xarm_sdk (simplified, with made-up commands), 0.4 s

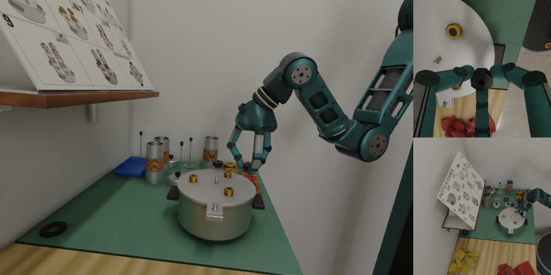R 475 67 162, 1 1 -100, -90 44 -1, 25, tips 0 -21 151, 18 10 152, -18 10 152. Base. Camera 576 568 341, 2 -97 -22, -100 -4 7
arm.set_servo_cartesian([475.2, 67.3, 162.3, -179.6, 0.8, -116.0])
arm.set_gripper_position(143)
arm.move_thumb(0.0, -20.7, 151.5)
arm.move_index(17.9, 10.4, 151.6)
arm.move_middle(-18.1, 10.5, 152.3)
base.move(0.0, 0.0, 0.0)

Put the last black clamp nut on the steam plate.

arm.set_servo_cartesian([530.6, 147.0, 182.2, -179.7, 0.9, -103.3])
arm.set_gripper_position(60)
arm.move_thumb(0.0, -9.8, 146.8)
arm.move_index(3.6, 2.5, 144.5)
arm.move_middle(-2.3, 1.4, 144.3)
base.move(-0.1, 0.0, 0.0)
